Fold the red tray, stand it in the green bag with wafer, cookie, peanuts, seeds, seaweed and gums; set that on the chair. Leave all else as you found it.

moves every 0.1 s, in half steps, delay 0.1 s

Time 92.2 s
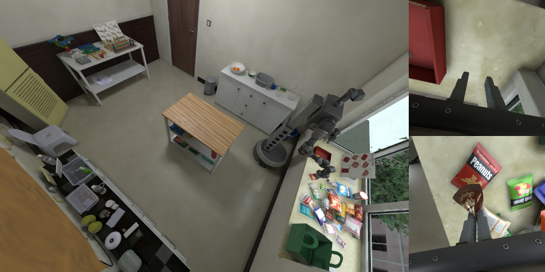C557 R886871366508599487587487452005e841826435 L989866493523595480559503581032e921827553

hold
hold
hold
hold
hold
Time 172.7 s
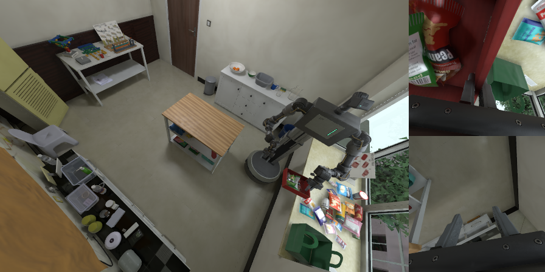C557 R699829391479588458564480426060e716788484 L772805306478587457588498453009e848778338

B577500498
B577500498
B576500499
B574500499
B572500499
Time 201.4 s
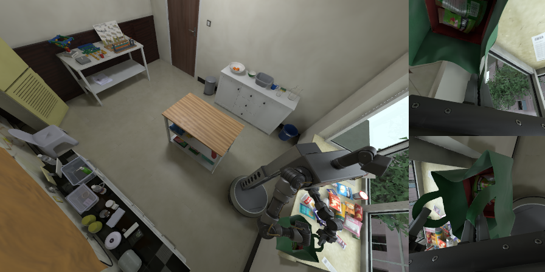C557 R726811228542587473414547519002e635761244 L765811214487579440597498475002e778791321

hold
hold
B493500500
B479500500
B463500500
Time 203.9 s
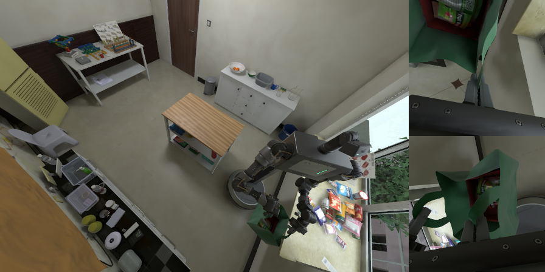C557 R670811264524587457432547557002e596761324 L698811233460579453574498433002e759791320

B500500415
L499498502 B500500414
B500500412
B500500413
B500500414
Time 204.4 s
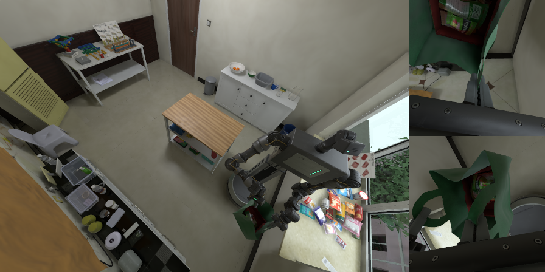C557 R645811282511587452451547573002e590761356 L663811245449579466553498415002e747791311

B500500415
B500500417
B500500421
B499500425
B500500430
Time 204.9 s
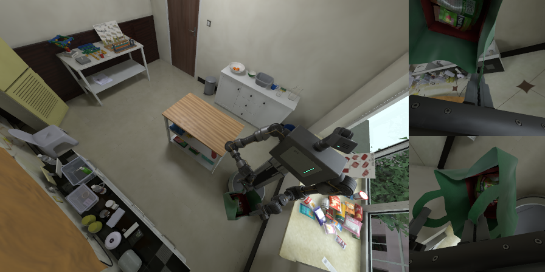C557 R624811308496587450476547585002e595761396 L630811267441579483524498403002e731791305

B500500433
B500500439
B500500446
L502498499 B500500450
B500500457
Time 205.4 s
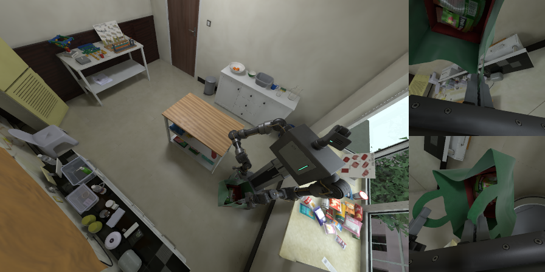C557 R614811332485587453496547588002e606761424 L611811290439579497501498400002e717791304

R501500498 B500500465
B500500472
L501500498 B500500479
R501498498 B500500487
L502498499 B500500495
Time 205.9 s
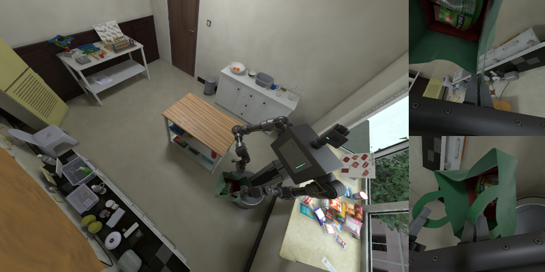C557 R612811345479587455507547588002e615761437 L603811304439579505489498401002e710791305

L502498499
hold
hold
hold
hold
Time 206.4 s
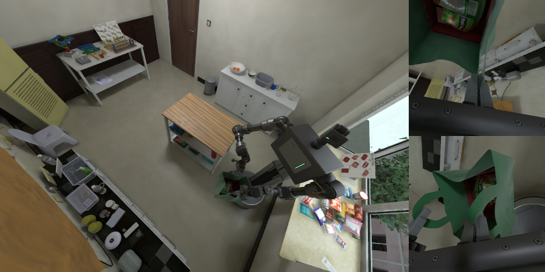C557 R611811346478587455508547588002e616761438 L603811305439579506488498401002e710791305

hold
hold
hold
hold
hold
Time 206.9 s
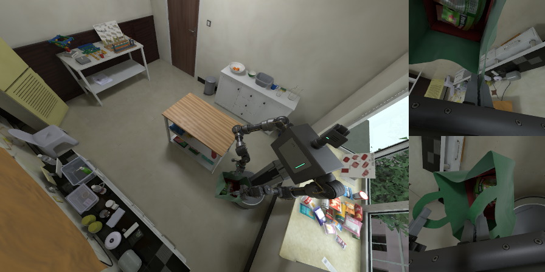C557 R611811346479587455508547588002e616761438 L603811305439579506488498401002e710791305

hold
hold
hold
hold
B505500500
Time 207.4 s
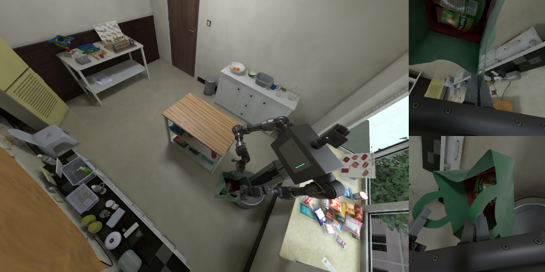C557 R611811346479587455508547588002e616761438 L603811305439579506488498401002e710791305

B515500500
B529500500
B541500500
B552500500
B559500501
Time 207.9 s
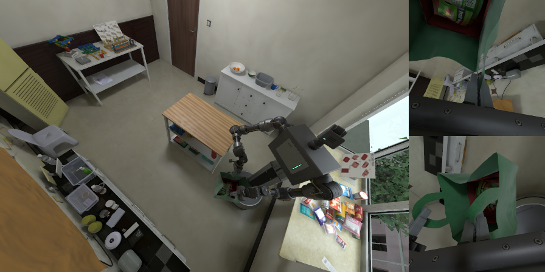C557 R602811343478587455507547588002e606761435 L594810302439579506488497401002e700791302

B564500501
B565500501
B565500500
B561500501
B554500501
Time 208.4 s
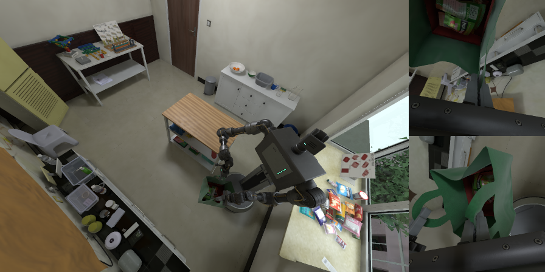C557 R567811332479587455508547588002e568761423 L558811291439579506488498401002e663791290

B546500501
B535500500
B521500500
B509500500
B509500500
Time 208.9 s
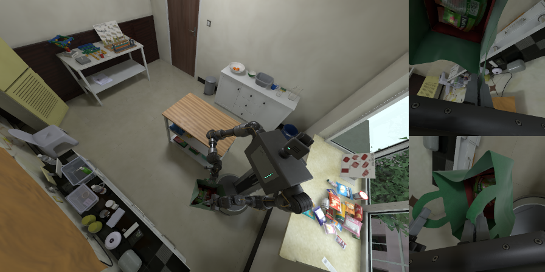C557 R548812326479587455507547588002e552761418 L539811285439579506488498401002e647791286

B518500500
B532500499
B544500500
B554500500
B560500500
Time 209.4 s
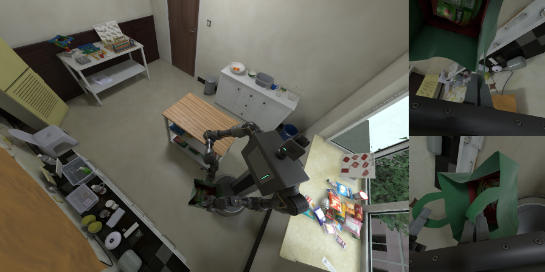C557 R535811322478587455507547588002e536761413 L526811281439579505488498401002e630791280

B564500500
B565500500
B564500500
B560500500
B552500500
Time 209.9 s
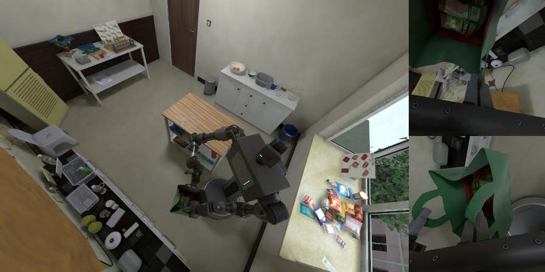C557 R503811312479587455507547588002e504761403 L494811271439579506488498401002e598791270

B543500500
B532500500
B519500500
B507500499
B505500493
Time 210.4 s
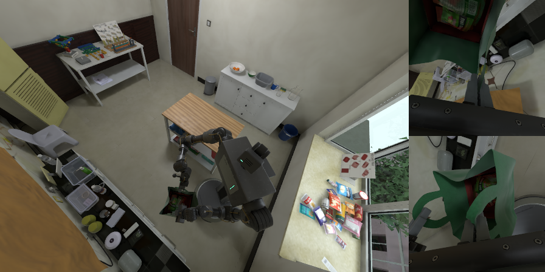C557 R486812306479587455507547588002e490761398 L477811265439579506488498401002e585791266

B511500482
B520500470
B528499459
R491504502 B536499450
L495502503 B541498443
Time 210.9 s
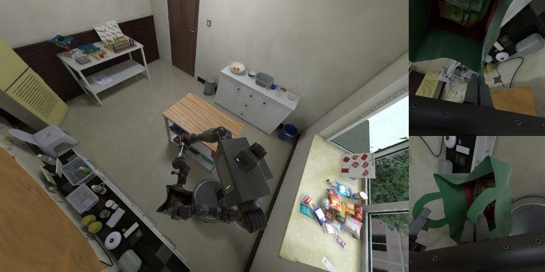C557 R476811314474587458516547587002e488761407 L464811275440579512478498402002e567791265

B545497435
L501496504 B549497428
B553496425
L498500501 B557496421
B558496418
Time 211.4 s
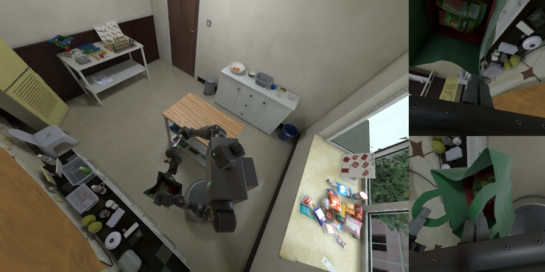C557 R456811337465587464535547581002e488761423 L434810301444579525457498410002e536791267

B557496420
R503498503 B557495418
B555496422
B553496427
B548497433
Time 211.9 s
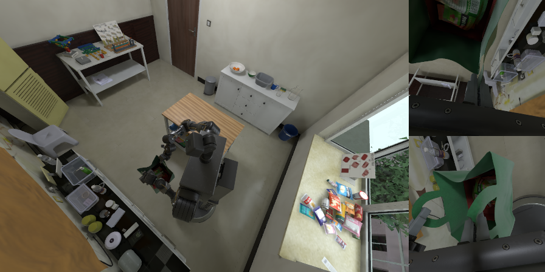C557 R435811376456587477559547566002e494761449 L403811349455579541431498428002e485791286

B544497438
B538497446
B531498456
R503498497 L505496497 B524499468
B518499477
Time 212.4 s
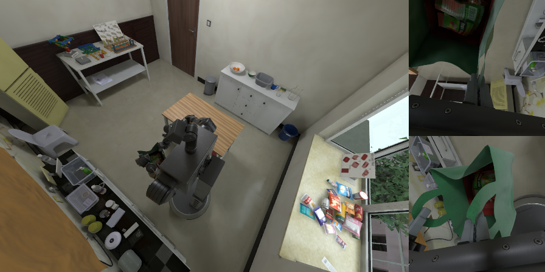C557 R429812402452587486570547553002e500761460 L392811381463579549418498443002e464791301

L502498494 B510499486
R501498496 L500498494 B505499495
B509499499
R502496499 B520499499
B531499500
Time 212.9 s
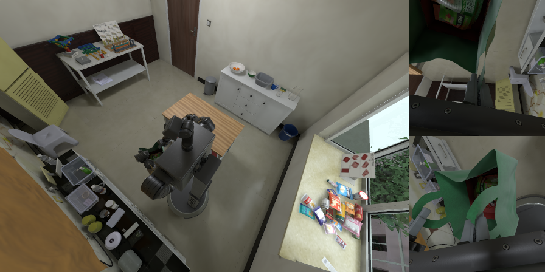C557 R427811408451587488573547550002e499761465 L389810389465579551415498447002e456791308

B542499503
B551500504
B558500505
B565500504
B567500503
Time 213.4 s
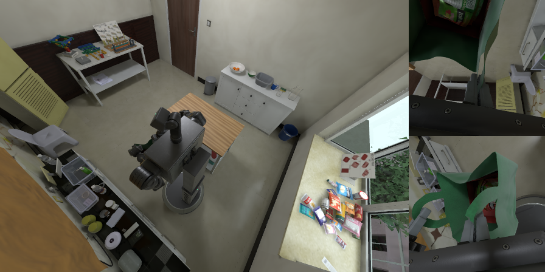C557 R405811423452587488573547550002e476761480 L368811404466579551415498447002e433791323

B568500503
B569500503
B566501503
B560501503
B554501502
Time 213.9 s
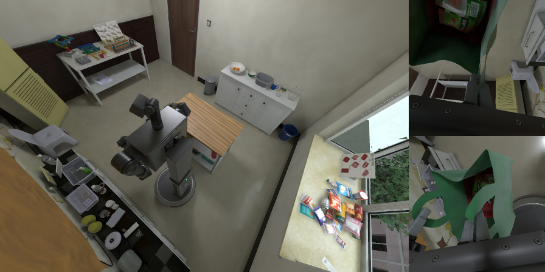C557 R378811441452587488573547550002e452761496 L341811422466579551415498447002e409791339

B545501500
B536501500
B525500499
B513500499
B506500499
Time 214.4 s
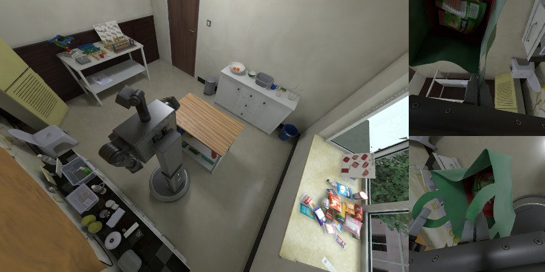C557 R358812454452587488573547550002e432761509 L321811434466579551416498446002e390791351

R505496495 B510500499
B521500498
B533500499
L490506508 B543500500
B552501501
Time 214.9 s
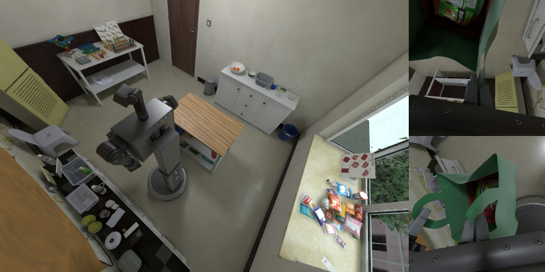C557 R353811457451587489572547550002e426761513 L316810438465579551416497447002e383791356

B558501501
B563501500
B567500499
B568500499
B567500500
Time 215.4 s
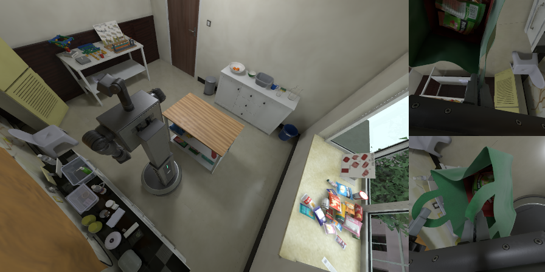C557 R323811476452587488572547550002e393761534 L286810457465579551416498446002e351791377

B565500501
B561500500
B555500500
B545500500
B535500500
